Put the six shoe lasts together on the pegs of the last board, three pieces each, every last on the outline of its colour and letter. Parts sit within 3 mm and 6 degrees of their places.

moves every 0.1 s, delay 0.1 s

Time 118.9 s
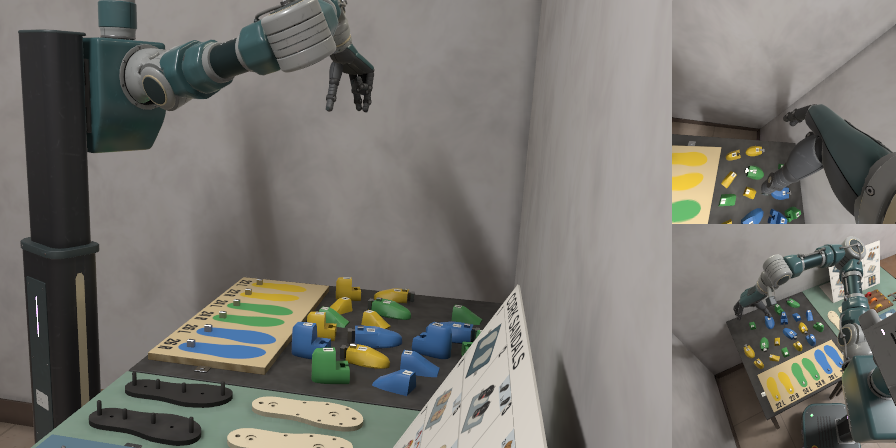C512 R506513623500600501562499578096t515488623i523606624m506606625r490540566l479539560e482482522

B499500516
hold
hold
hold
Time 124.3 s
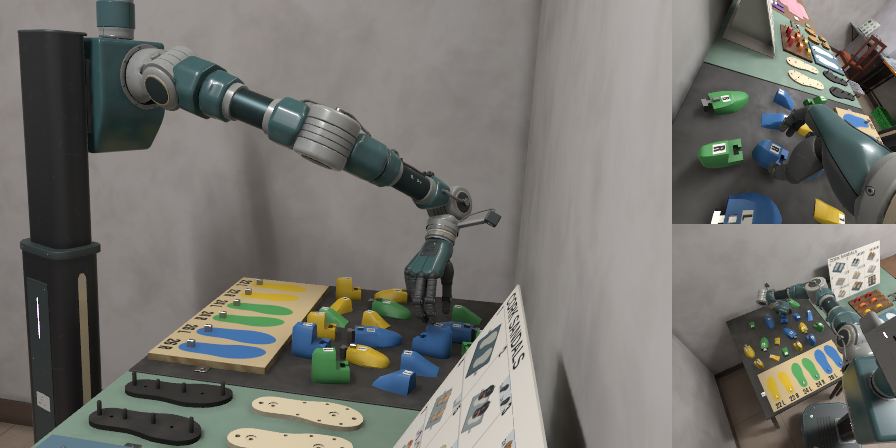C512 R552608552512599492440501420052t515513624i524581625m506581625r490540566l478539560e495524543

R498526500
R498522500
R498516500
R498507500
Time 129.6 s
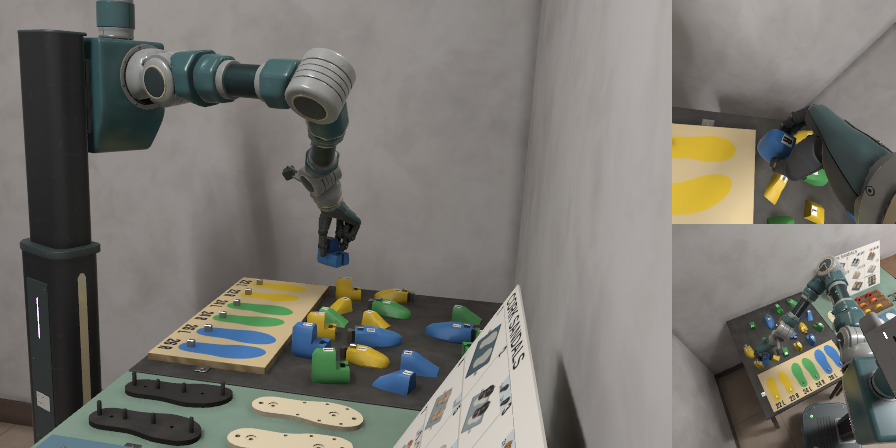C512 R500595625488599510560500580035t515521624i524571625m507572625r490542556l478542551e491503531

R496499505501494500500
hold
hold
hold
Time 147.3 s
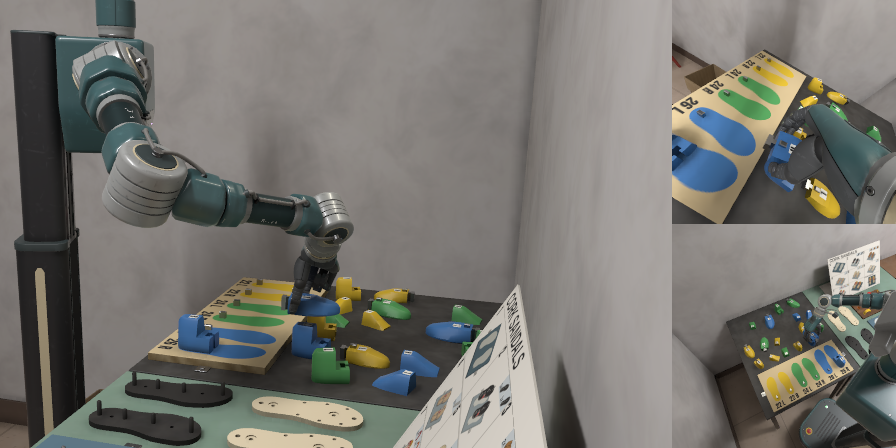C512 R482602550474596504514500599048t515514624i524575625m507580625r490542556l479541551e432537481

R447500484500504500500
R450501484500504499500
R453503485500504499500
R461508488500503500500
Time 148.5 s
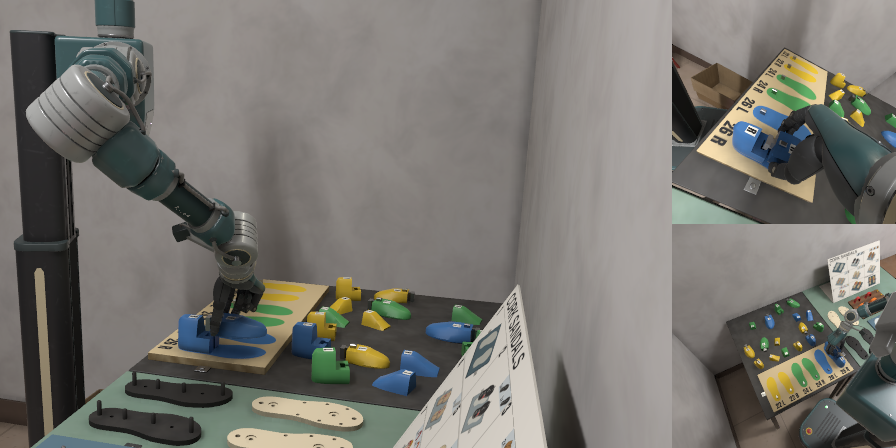C512 R451610539476597506523500597048t515514624i524575625m507580625r490542556l479541551e415513468

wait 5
R500500501
hold
hold
hold
R499500502500501499500
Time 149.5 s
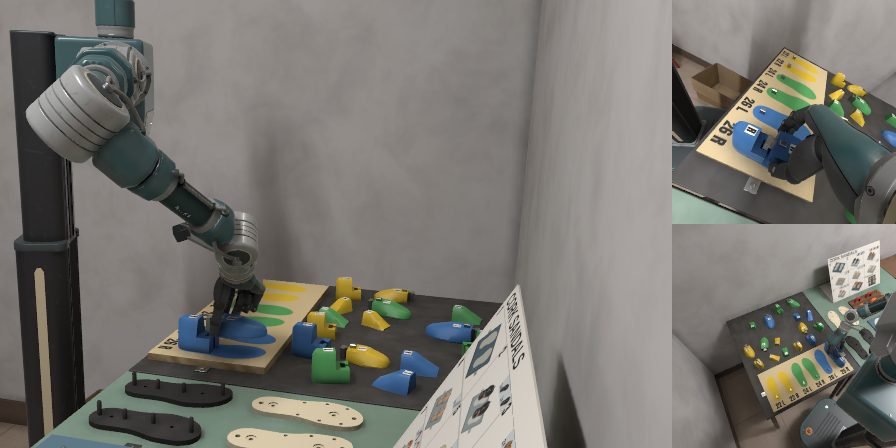C512 R451610539476597506523500597048t515514624i524575625m507580625r490542556l479541551e415513468

R499501503500502498500
R498502503500503498500
R499504502
R499505502
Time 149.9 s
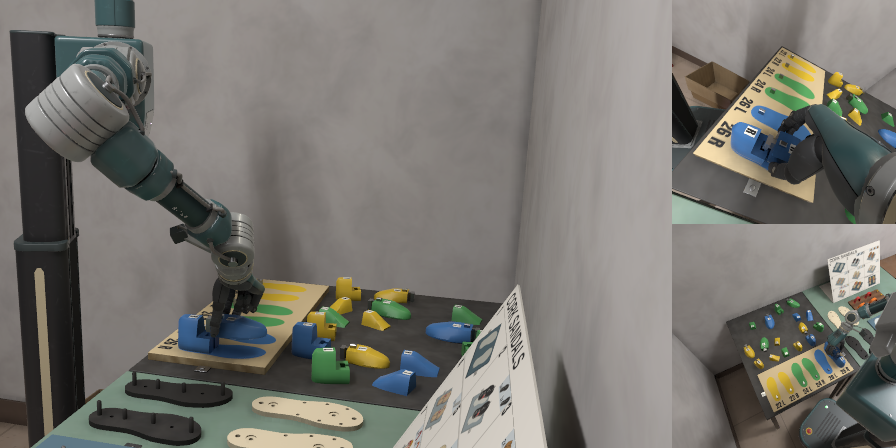C512 R451611540478597507526499597048t515514624i524575625m507580625r490542556l479541551e415513468

R499506501
R499505501t504530493m499485496r500501499l500501500
R499505501
R499506501
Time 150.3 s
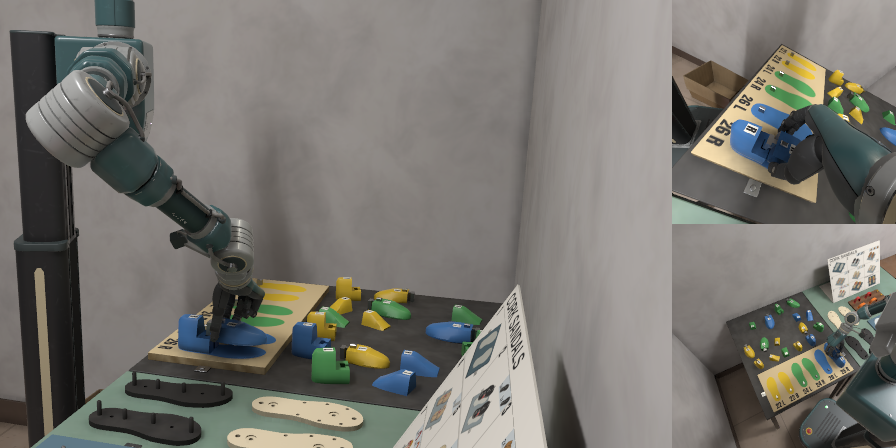C512 R451613540478597507526499597048t516514624i524575625m507580625r490542556l478541551e415514468

R499507501
R499497501
hold
hold
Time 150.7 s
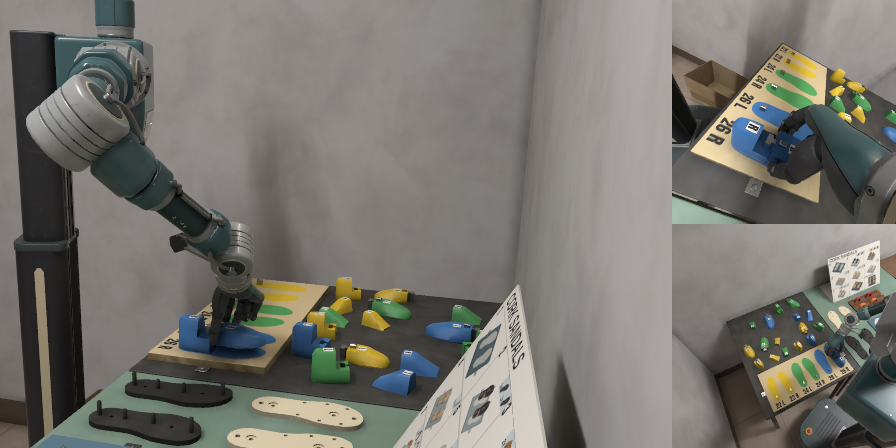C512 R451613540478597507525499597048t517514624i524575625m506579625r490543556l478542551e415516469

hold
Rt501530493
hold
R499498502
R499494502500499500500
R499492501500498499500
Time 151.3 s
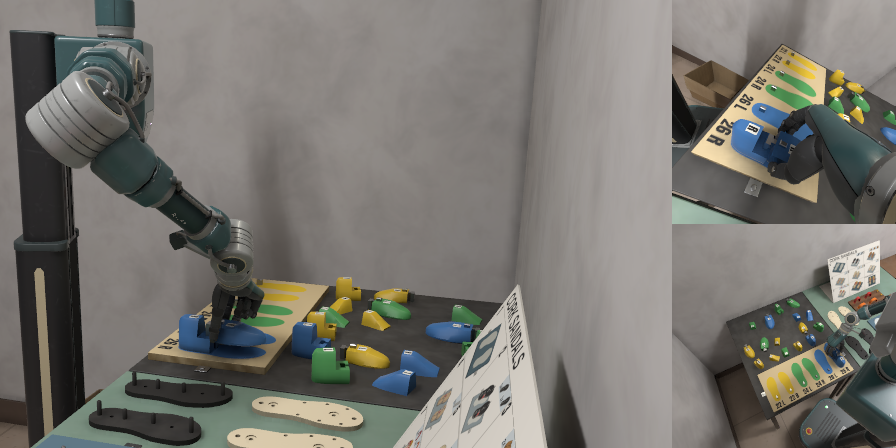C512 R451613540478597507526499597048t516514624i524575625m506580625r490543556l478542551e415515468

R499493501500497499500
R499497501500497499500
hold
R500499501
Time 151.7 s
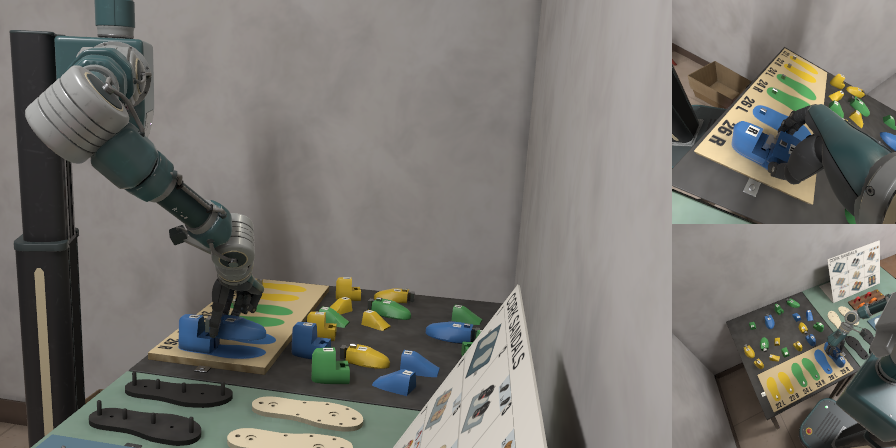C512 R451611540478597506522499598048t516514624i524575625m506580625r490543556l478542551e415513468

hold
hold
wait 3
R499500501499500499500
R499501501499501498500
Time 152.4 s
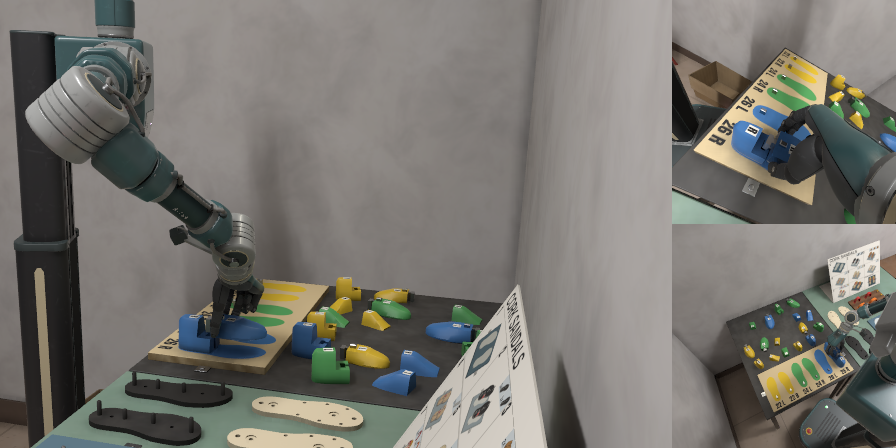C512 R451611540478597506522499598048t516514624i524575625m506580625r490543556l478542551e415513468

R499502502
R499504501t501530493i499486497
R499505501
R499506501
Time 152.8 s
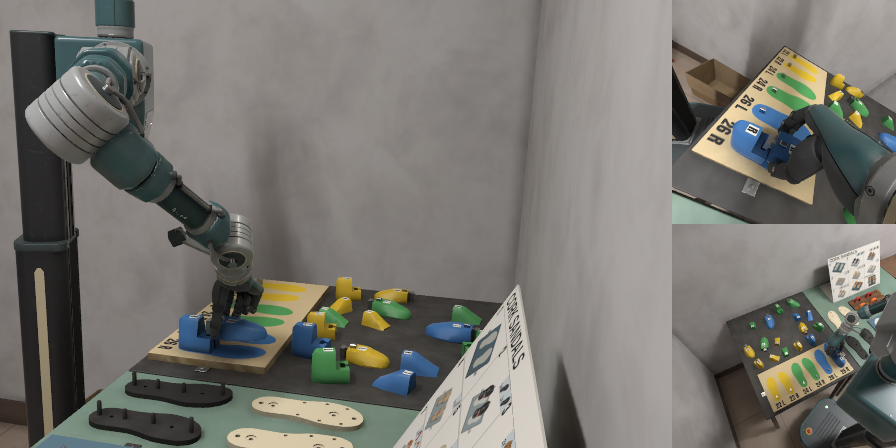C512 R451612540480598505523499597048t516514624i524575625m506580625r490543556l478542551e415514468

R499506502
R499506501
R499505501
R499505501
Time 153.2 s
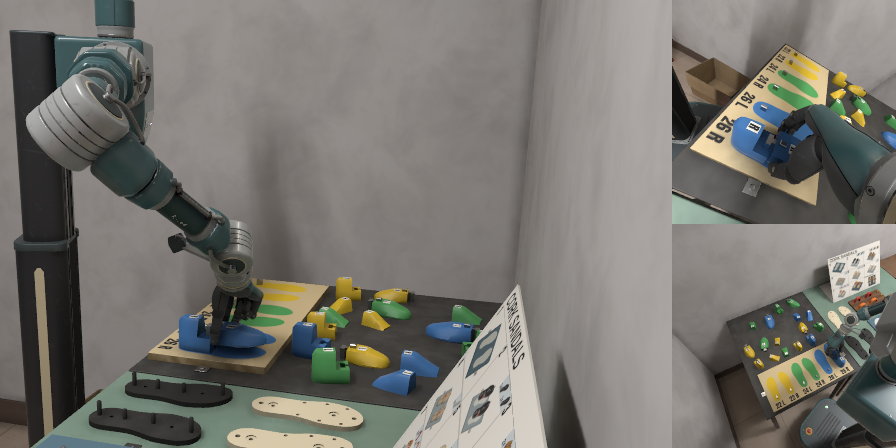C512 R451615540480598505523499597048t516514624i524575625m506580625r490543556l478542551e415516469

R499505501
R499506501
R499506501500501499500
R499505501
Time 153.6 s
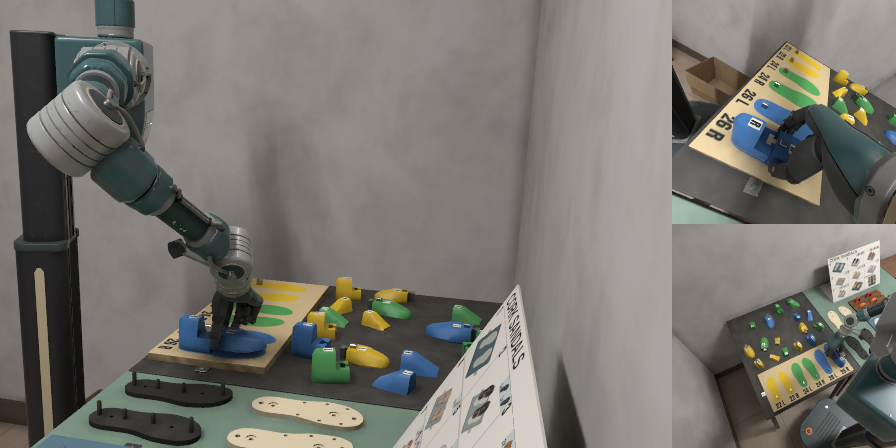C512 R451617540480598505523499597048t516514624i524575625m506580625r490543556l478542551e415518469

R499505501
R499505501
hold
R499499501
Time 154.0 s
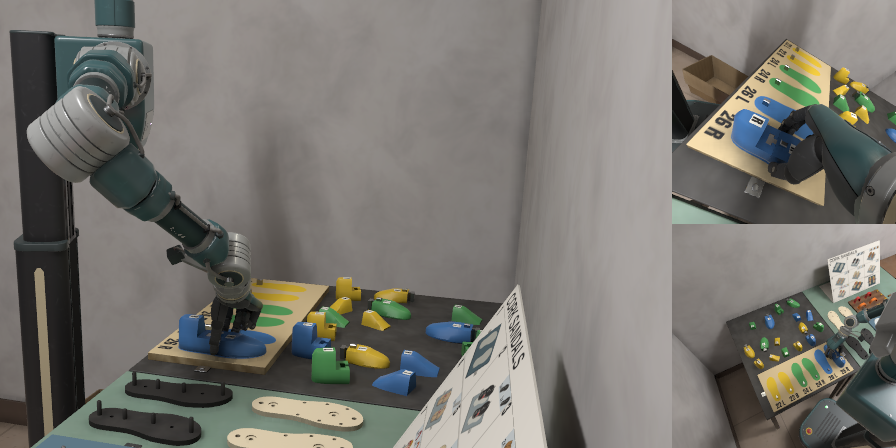C512 R451619540480598506523499597048t516514624i524575625m506580625r490543556l478542551e414520469

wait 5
Rt500526495i499488498m499487497
Rt500511499i499495500m500494499
R499499501t500499500i500501500m500501500
R499497501t500499500i500501500
R500490501t500499500i500502500m500502500
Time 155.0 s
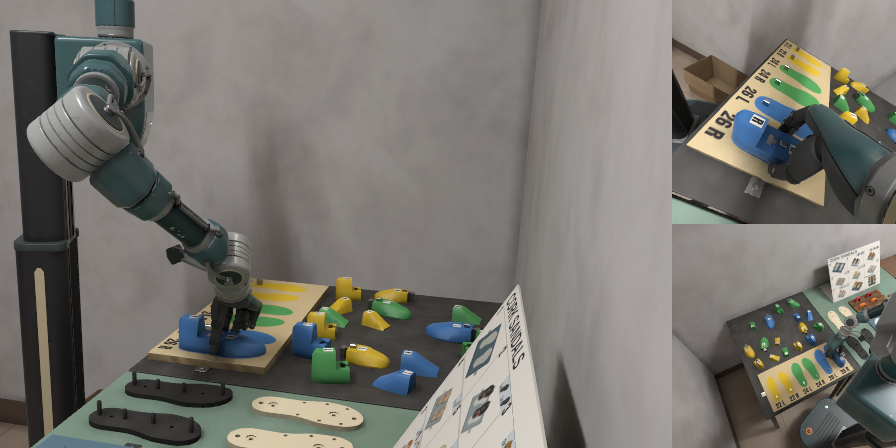C512 R451619540481598506523499597051t515512624i524576626m506581625r490543556l478542551e414519469

R501481501t500499500i500502500m500502500
R507472500t500496500i500506500m500504500r500500501l500500501
R515468499499501499500t500493500i500510500m500508500r500500503l501498503
R530472498499501497500m500506500r500497505l500499503
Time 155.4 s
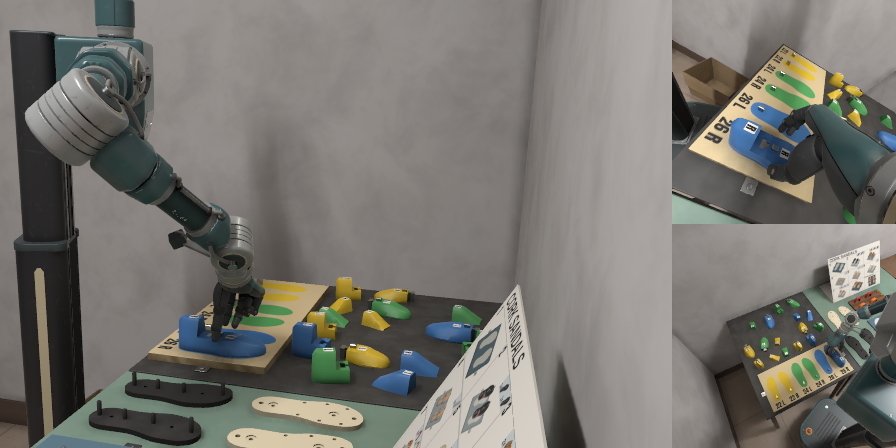C512 R453611540481598506523499597058t515510624i524581626m506584625r490543556l478542551e415514468

R542481497499501495500t500497500m500502500r500498506l501498505
R551490496498501494500r500499503l500499503
R554496496498501494500r500500502
R554499496498501494500t500501500r500500502l500500502
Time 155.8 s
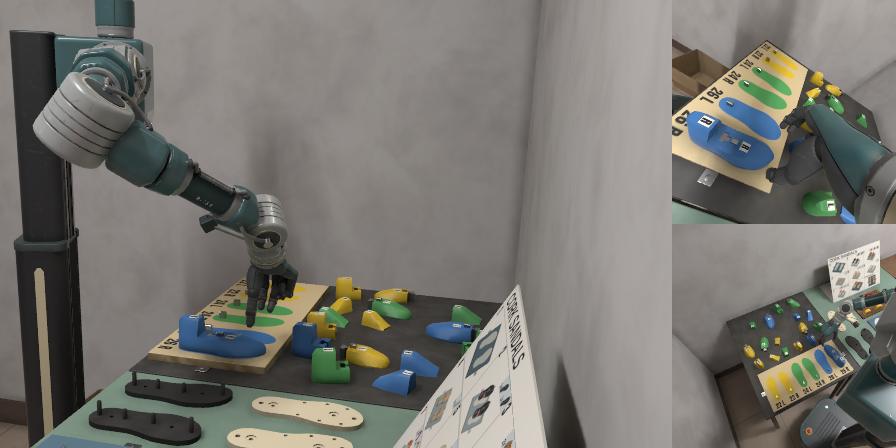C512 R471604538488599504525499597067t515505624i524587626m506588625r490540562l478539556e417515469

R554499495498502493500
R554499495498502493500r500500502
R553499495498501493500r500500502l501500502
R553500496498501494500r500500502
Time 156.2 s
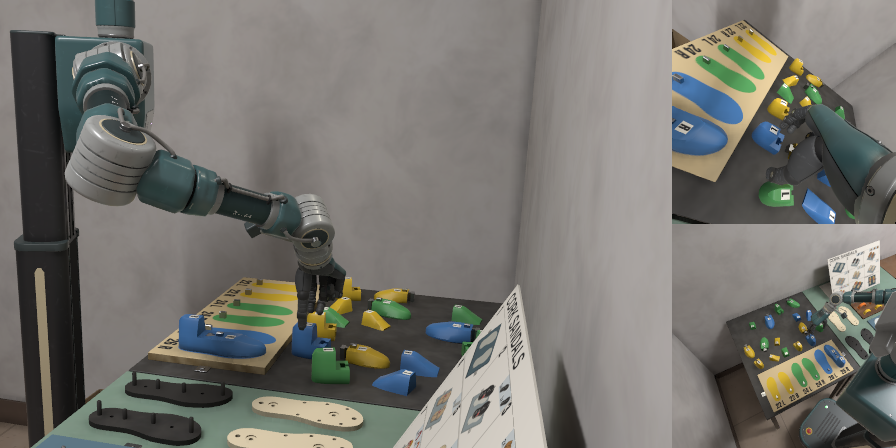C512 R494604536496600502527499596066t515506624i524587626m506588625r490540564l478539558e423528474

R553500496497501493500e528520520
R554500496497502493500
R553499495497502493500
R551500495498501494500
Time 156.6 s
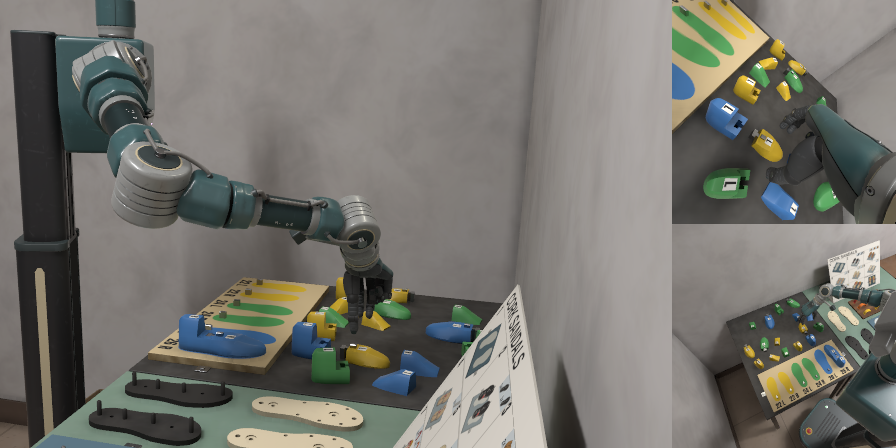C512 R517604534505600499529500596066t515506624i524587626m506588625r490540566l479539560e434537482

R548500496498501494500
R541502497498501494500
R533504497498501495500
R519508498
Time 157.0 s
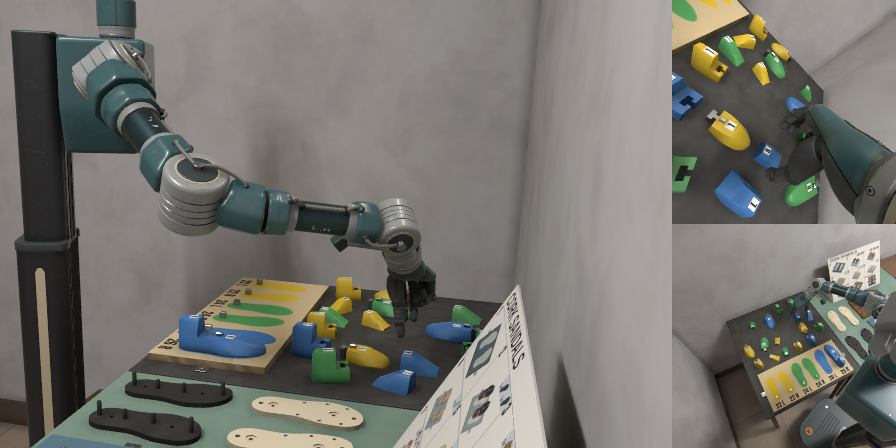C512 R536605532512599497530500595066t515506624i524587626m506588625r490540566l479539560e446542493

R507510500
R500508500
hold
hold
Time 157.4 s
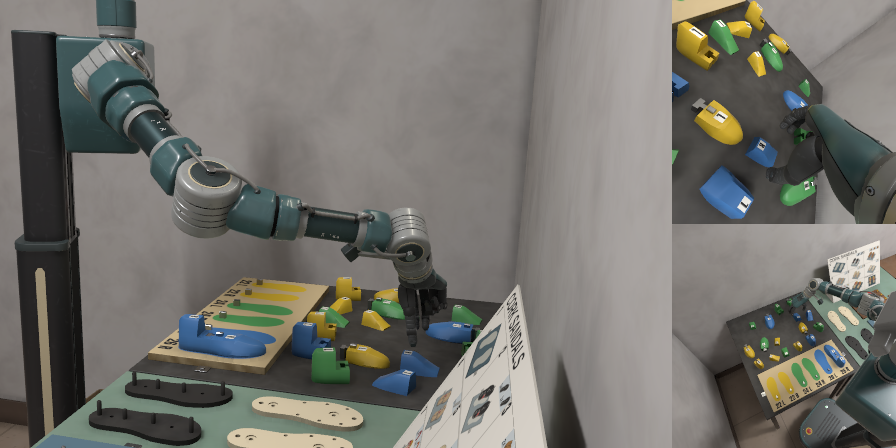C512 R540608531514599496530500595066t515506624i524587626m506588625r490540566l479539560e450544498

R499499502500500499500
hold
hold
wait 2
R499509500t500505500i499495500m500495500
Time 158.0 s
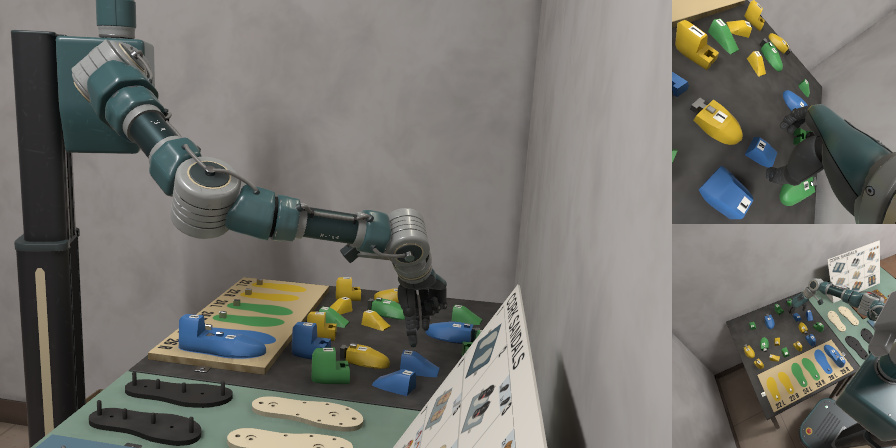C512 R540608532514599496530500595066t515506624i524587626m506588625r490540566l479539560e450544498

R498520500t500510500i499490500
R498528501t500505500i500496500m500495500
R499526501t500504500i500495500m500495500
R498522501t500503500m500495500
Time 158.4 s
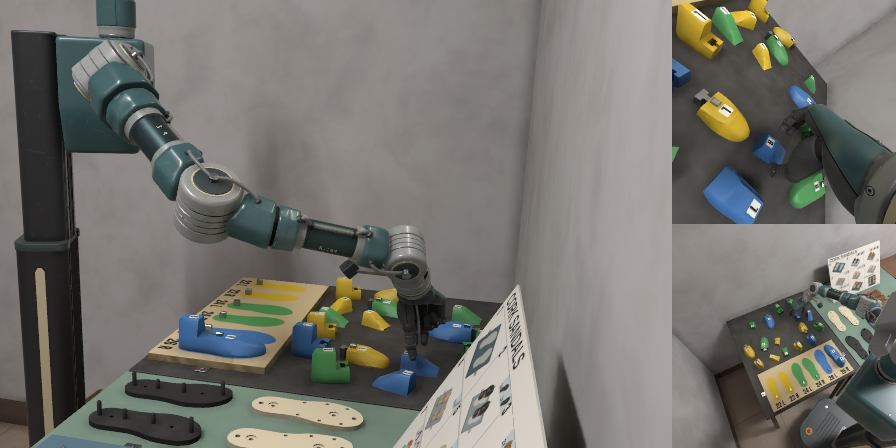C512 R540616531514599496530499595053t515513625i524580626m506582625r490540566l479539560e450547501

R498516501t500506499i500496499m500497499r500500499l500500499
R498508501t500501500i500499500m500498500r500499500l500499500
R499502501t500504500i500497500m500497500r500500499l500500499
Rt500499500i500501500m500500501r500500501l500500501
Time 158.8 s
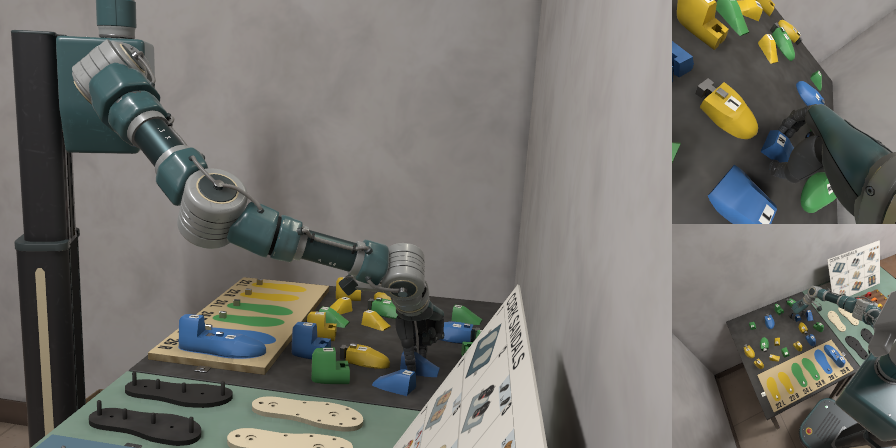C512 R540622531514599496530499595046t515517624i524577625m506578625r490540566l479539559e451550504

Ri500501500
Rm500501500
hold
hold
R499498501
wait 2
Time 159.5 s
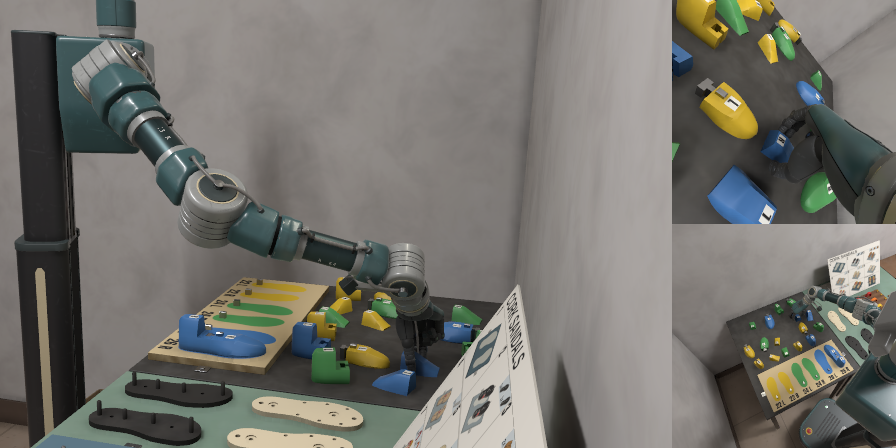C512 R540622531514599496530500595046t515516624i524578625m506578625r490540566l478539560e451550504

hold
Rt500505500i500495500m500495500
hold
Ri500495500m500495500
Rt500504500i500495500m500495500
Ri500495500m500495500
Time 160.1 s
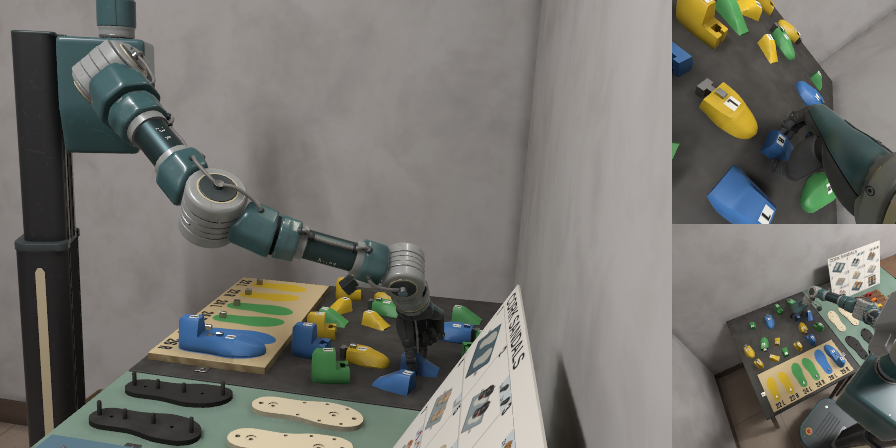C512 R540622531514599496530500595037t515521624i524573625m506573625r490540566l478539560e451550504

Rt500503500i500495500m500495500
Rt500502500i500498500m500499500
Rt500510498i499496499m500496498r500500498l501500498
Rt501518496i499493498m500493497r500500497l501500497
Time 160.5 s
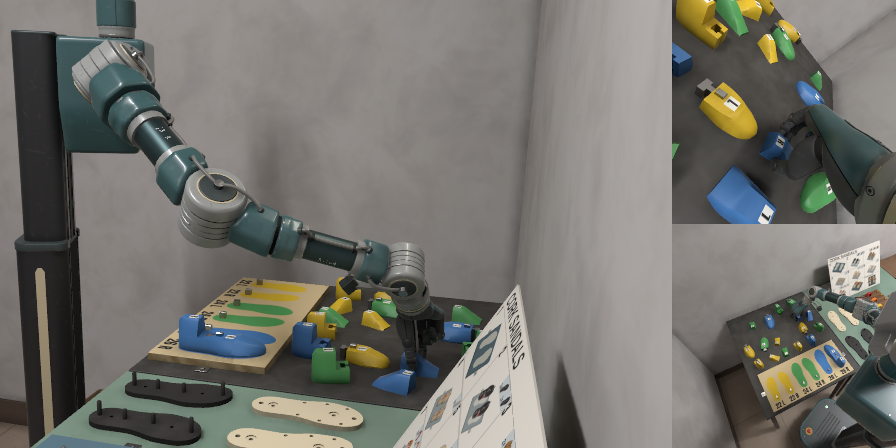C512 R540622531514599496530500595033t515521624i524569626m506569626r490540566l478539560e451550504

Rt502520495i499491498m500492497
R498495501t502521495i499490497m499490497r500500497l501500497
R498487501i499489497r500500497
R499478500l501500498e498489489
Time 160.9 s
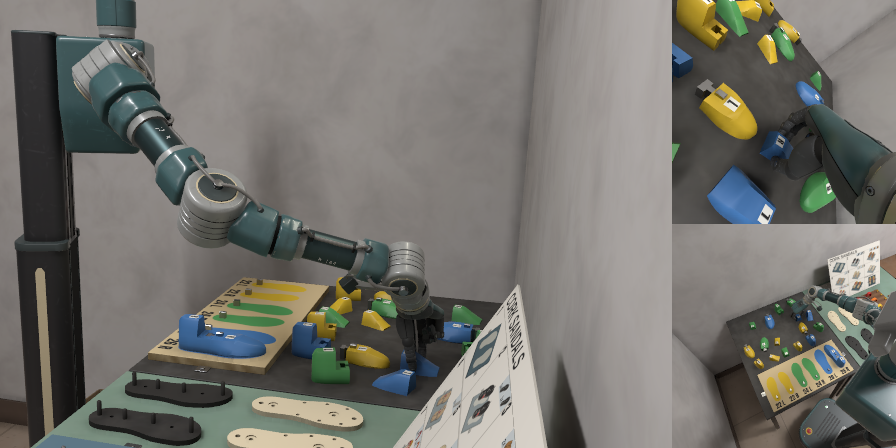C512 R540621531514599496530500595030t515524624i524569625m506569625r490540563l479539556e451549504

R499470500r500500497l500500498
R499464501
R499461501r500501497l500500498
R500462501
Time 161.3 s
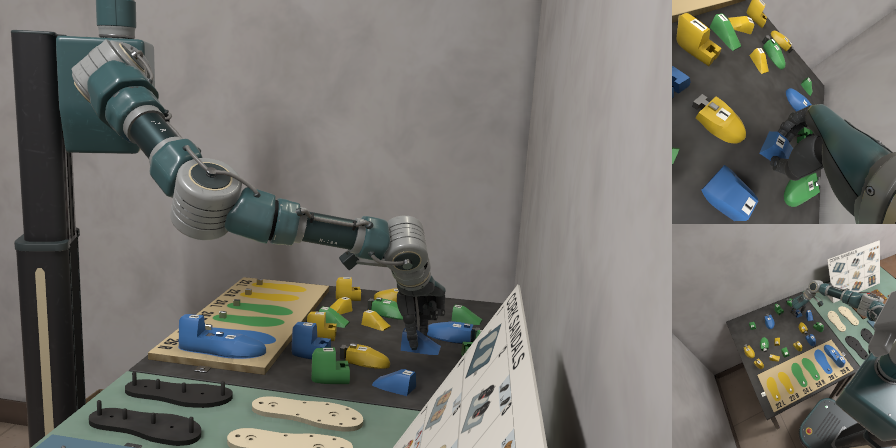C512 R540609531515599496530500595030t515523624i524569625m506568625r490540560l479539554e450545498

R499467501r500501498l500501498
R499474501
R499480500
R498488501r499501499l500501499
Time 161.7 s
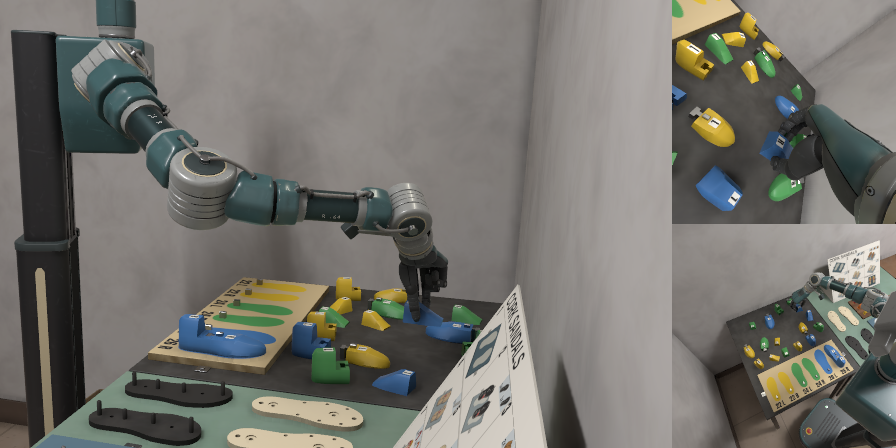C512 R540597531515599496530500595030t515523624i524569625m506568625r490541557l479540552e449540494

R498494501
hold
Rr500501499l500501499
hold
B496500500
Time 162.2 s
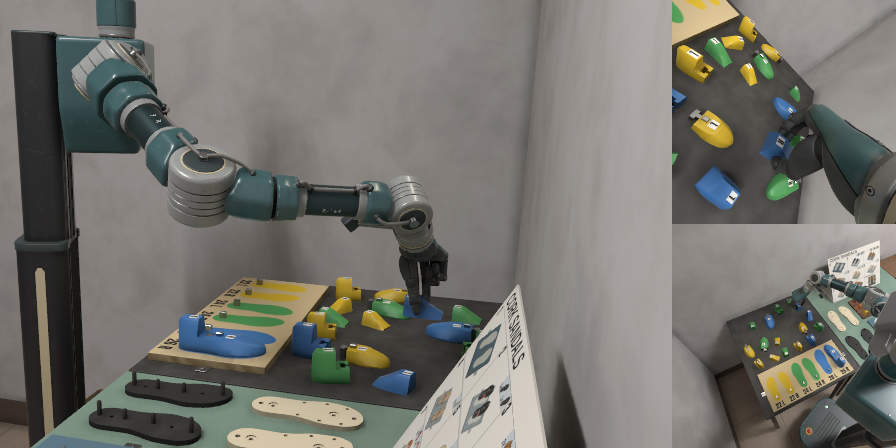C512 R540595531514599496530500595030t515523624i524569625m506568625r490542556l478542551e449539493

B486501500
B471503501
B455504501
B444505501
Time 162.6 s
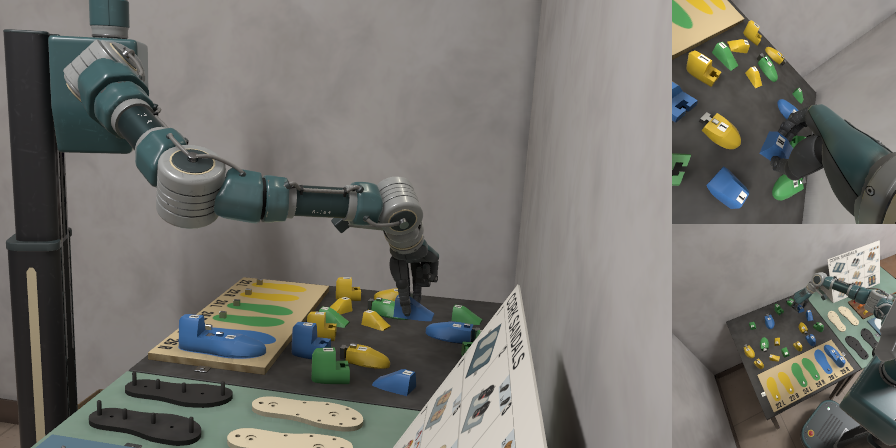C512 R533595531514599496530500595030t515523624i524569625m506568625r490542556l478542551e444539493

B438505501
B438506501
B443505501
B453504501
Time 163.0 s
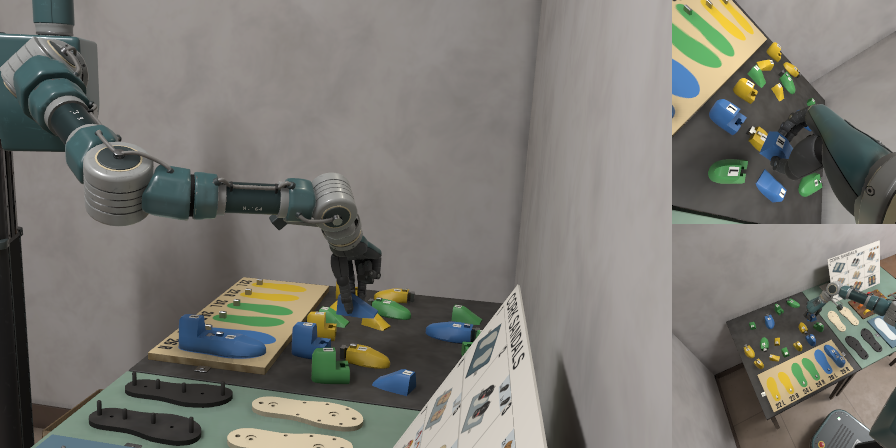C512 R507594530515599496530499596030t515523624i524569625m506568625r490542556l478542551e420539491

B466503501
B481502501
hold
hold
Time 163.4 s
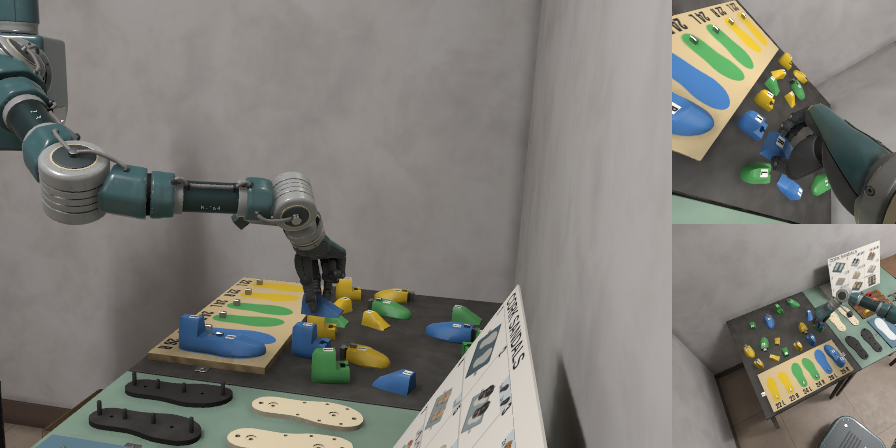C512 R494594529515599496529499596030t515523624i524569625m506568625r490542556l478542551e405539491

hold
hold
hold
hold
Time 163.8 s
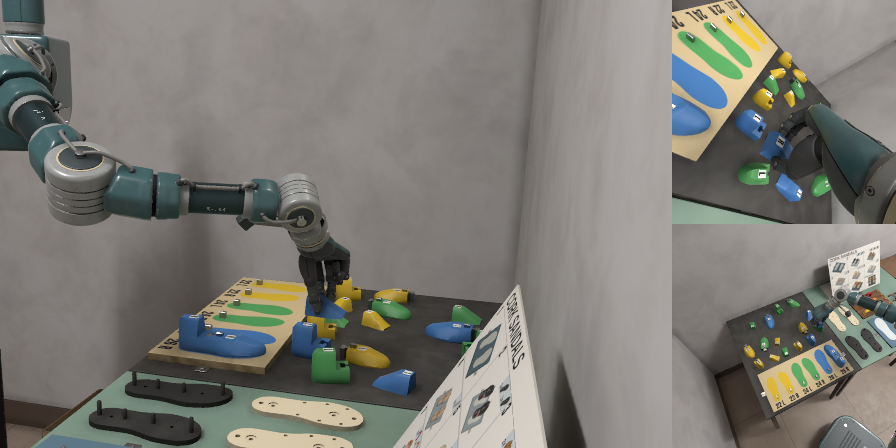C512 R496595530514599496529500596030t515523624i524569625m506568625r490542556l478542551e405539491

hold
hold
hold
hold
R490499503
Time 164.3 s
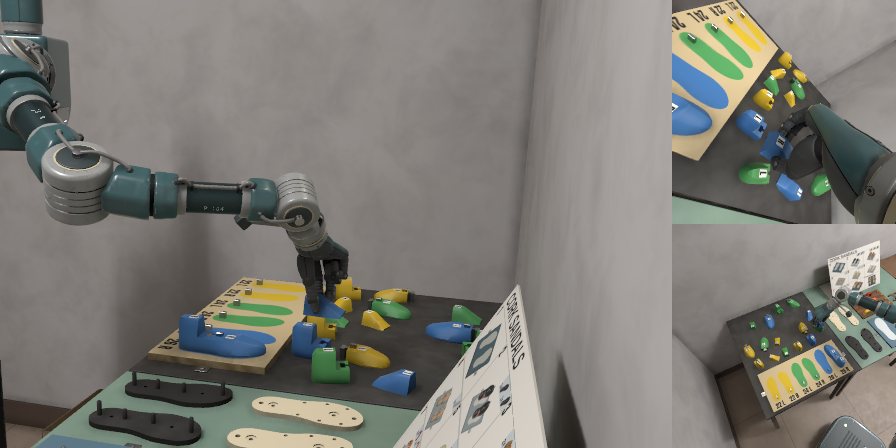C512 R496595530514599496529499596030t515523624i524569625m506568625r490542556l478542551e405539491

R480499505500499500500
R469499507
R462499509500498500500
R454500511500498500500
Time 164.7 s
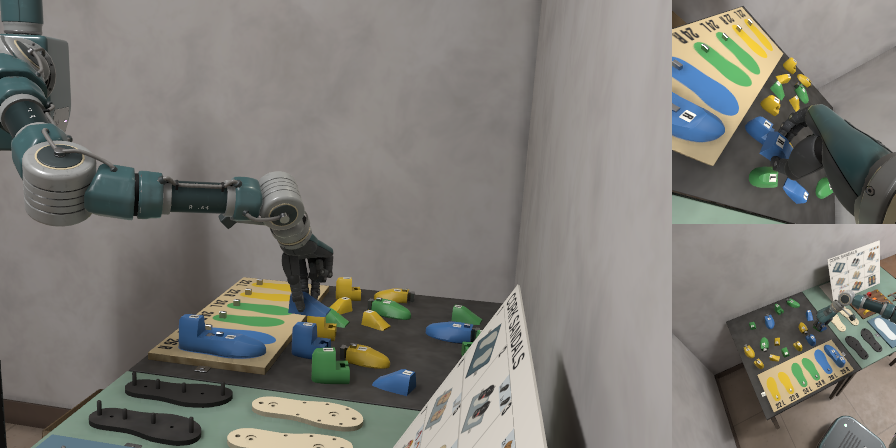C512 R487595531514599496528500596030t515523624i524569625m506568625r490542556l478542551e400539487

R449501512500498500500
R446501512500498500500
R446502513500497500500
R449507512
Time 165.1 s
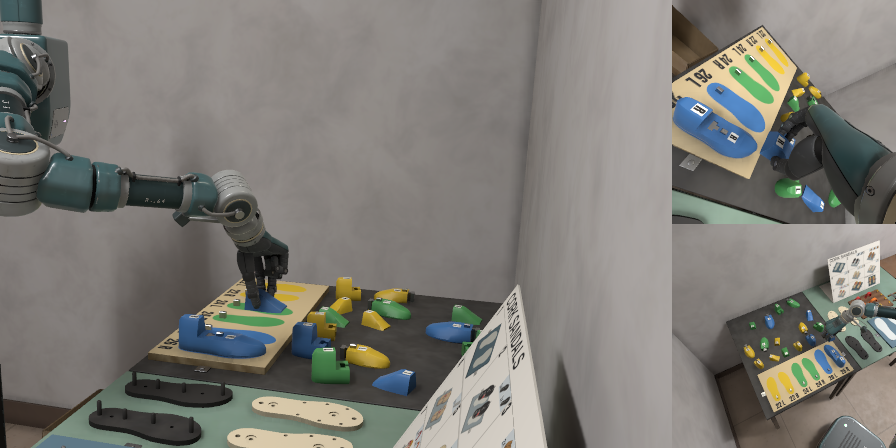C512 R466595536515599496525500597030t515523624i524569625m506568625r490542556l478542551e387534476

R454513511500498501500
R465520508
R478523506500499500500
R489521503e498504501
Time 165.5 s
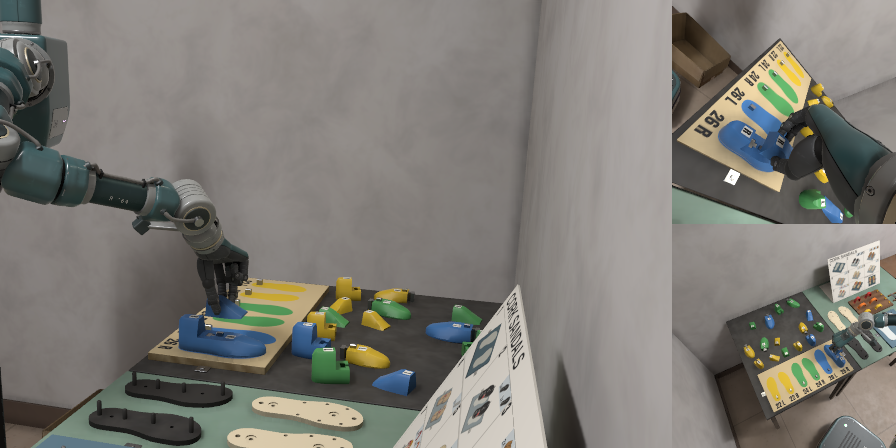C512 R450602539515599496523500597030t515523624i524569625m506568625r490542556l478542551e378527471

R495516502e501504502
R499508501
R499503501
hold
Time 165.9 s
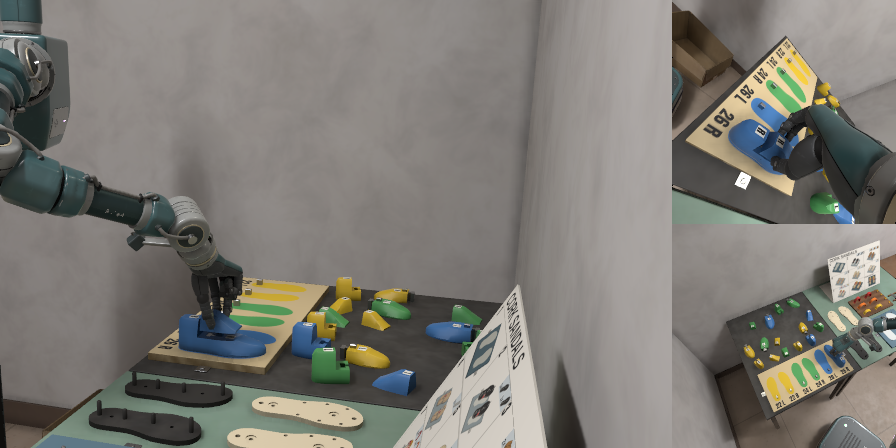C512 R448607540515599497523500597030t515523624i524569625m506568625r490542556l478542551e378529471

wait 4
R498499502
R496500504
R495501504500500499500
R496503503
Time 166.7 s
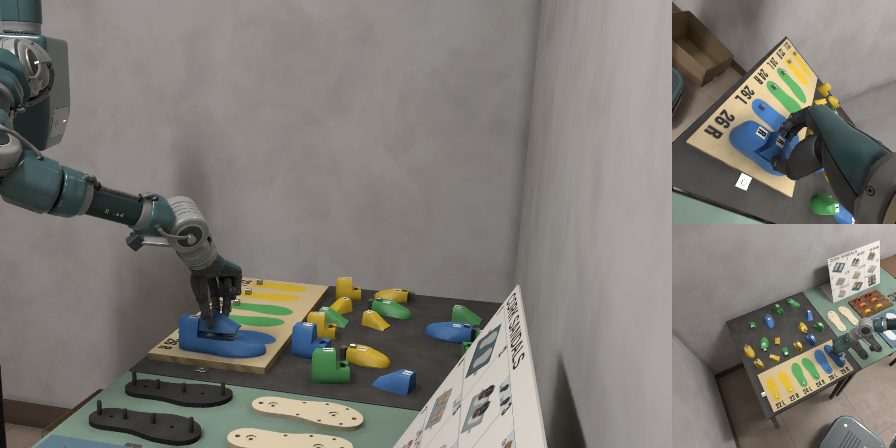C512 R448608540515599497523500597030t515523624i524569625m506568625r490542556l478542550e378529471

R498504502
R498506502
R499506501
R499505500
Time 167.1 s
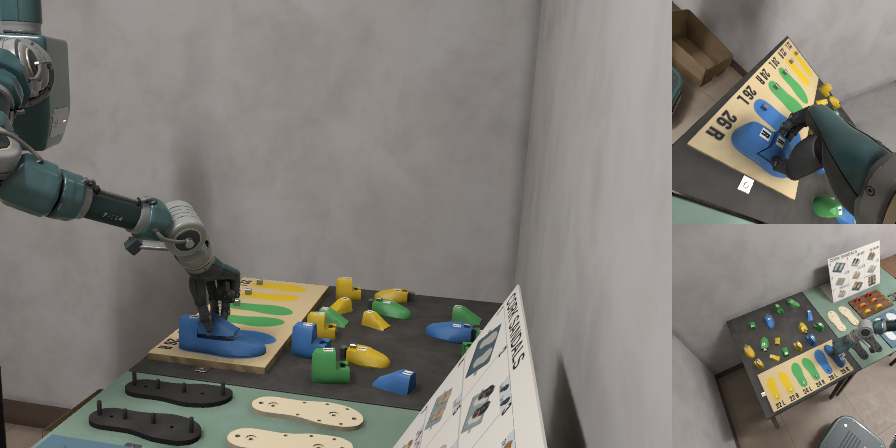C512 R447610541516599497523500597030t515523624i524569625m506568625r490542556l478542551e378530472

R499504501500501500500
R499503501
hold
hold
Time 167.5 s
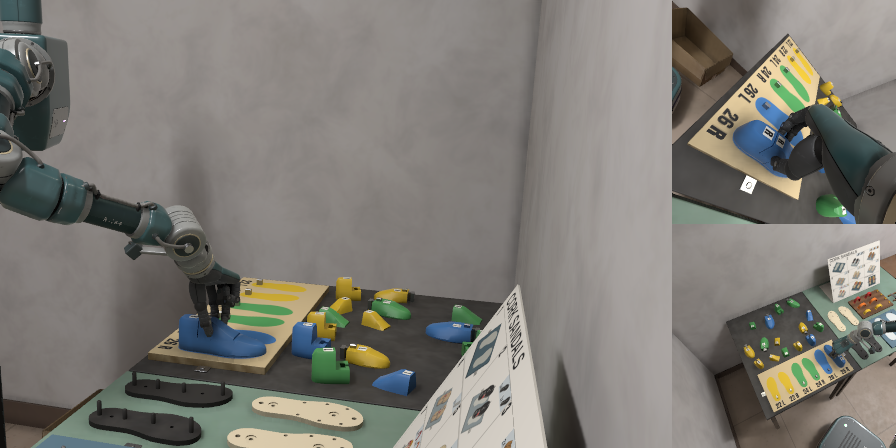C512 R447611541516599497524500597030t515523624i524569625m506568625r490542556l478542551e378531472

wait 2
Rt500512497i499494498m500495498
R499499501t500502500i500499500m500499500
Rt500499500i500501500m500501500
R499497501t500499500i500501500m500501500
R499492501t500498500i500502500m500502500
R499485501t500498500i500503500m500503500
R499478501t500493500i500507500m500508500r500499502l500499502
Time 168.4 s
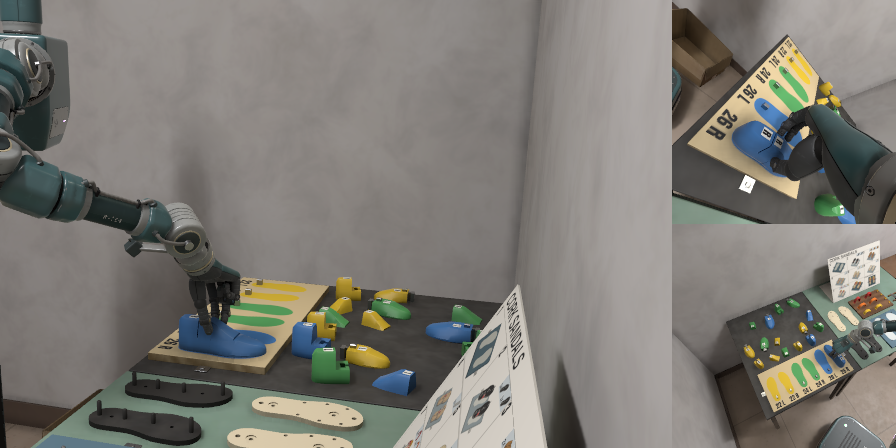C512 R447609541516599497524500597035t515521624i524571625m506571625r490542556l478542551e378530472

R499474501t500492500i500509500m500509500r500499504l500499503
R499473501t500494500r500497505l501498506
R499476501r500499506l501499503
R499481501
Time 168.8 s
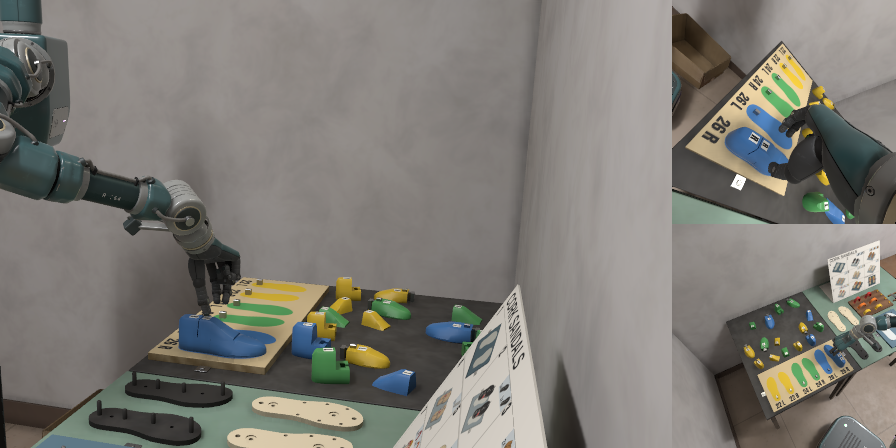C512 R447599541516599497524500597051t515513624i524580625m506580626r490540560l478540555e377525470

R499487501r500501503l500500502
R499493501r500500502
Rr500500502
Rr500500502l500500502
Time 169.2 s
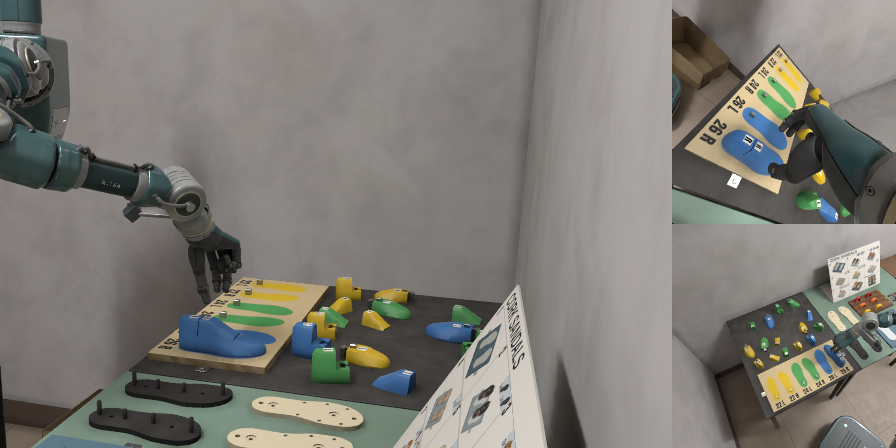C512 R447595541516599497524500597052t515513624i524580625m506580626r490540565l478540557e377521469

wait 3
R499500501l501499501
hold
R499500501
hold
hold
B500498503
B498491514
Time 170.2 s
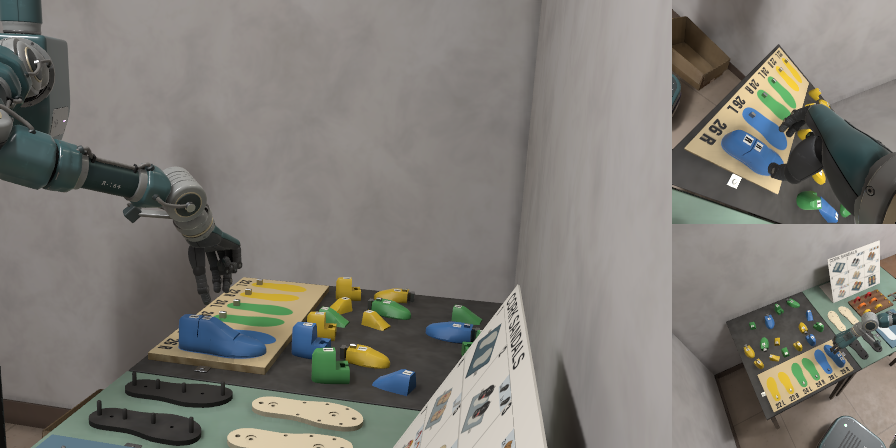C512 R447595541516599497524500597052t515513624i524580625m506580626r490540566l479539560e377522469

B495480530
B493470546
B492462557
B491457565
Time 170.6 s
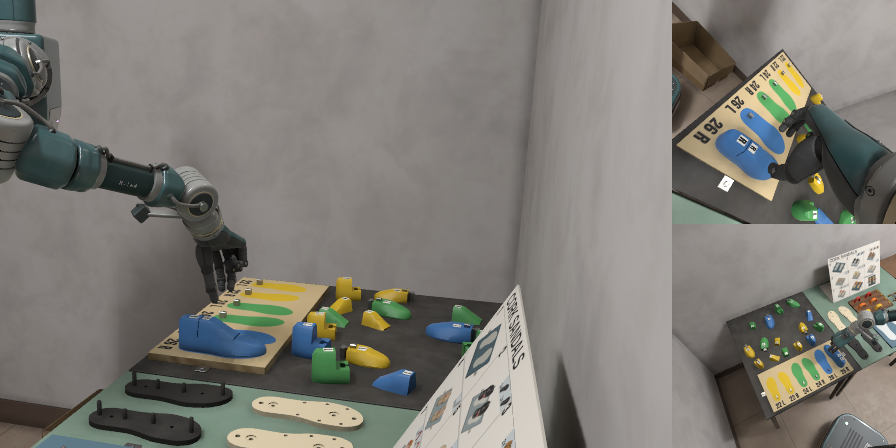C512 R450595543516599498515500599052t515513624i524580625m506580626r490540566l479539560e385521465

B491454569
B491455568
B492459562
B493465554
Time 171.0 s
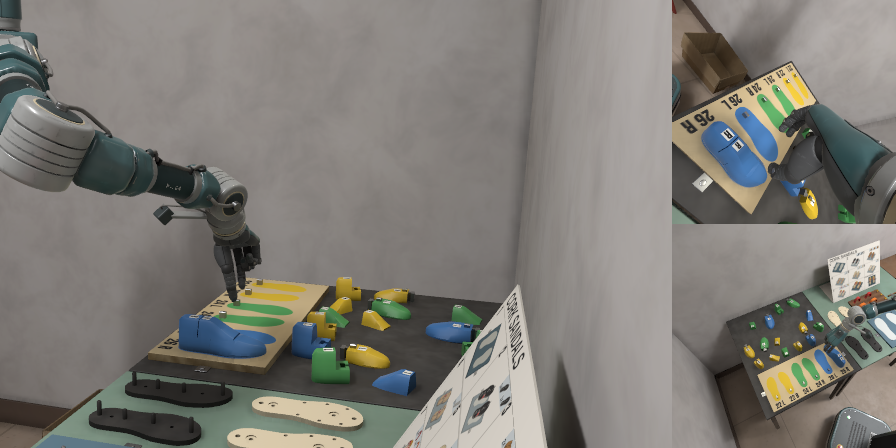C512 R457595547516599501495499600052t515513624i524580625m506580626r490540566l479539560e407522459

B495473542
B496483527
hold
hold
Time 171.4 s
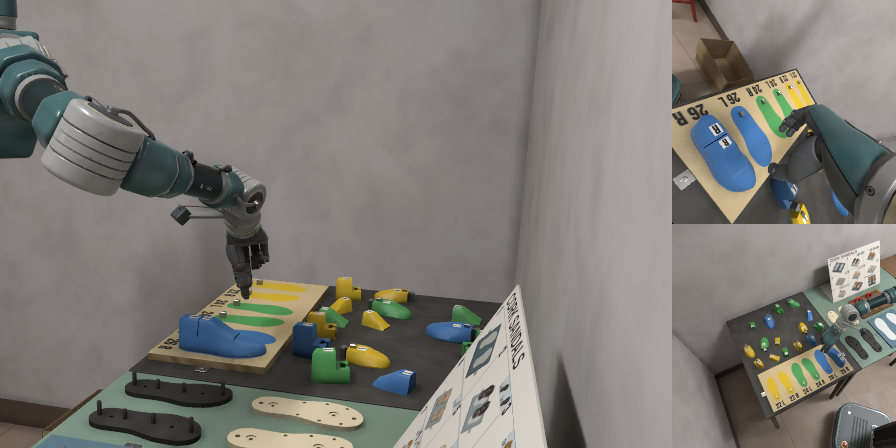C512 R460595550516599503485500599052t515513624i524580625m506580626r490540566l479539560e422522457

hold
hold
hold
hold
